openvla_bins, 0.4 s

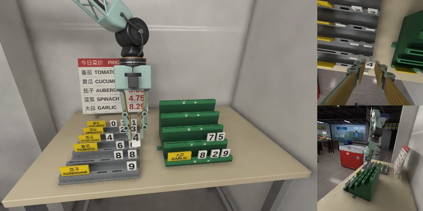R -85 98 583, 1 98 22, 99 -3 12, 31. Base. Camera 456, 1 -91 -41

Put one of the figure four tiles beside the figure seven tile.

172 124 129 185 126 134 0 128 128 128
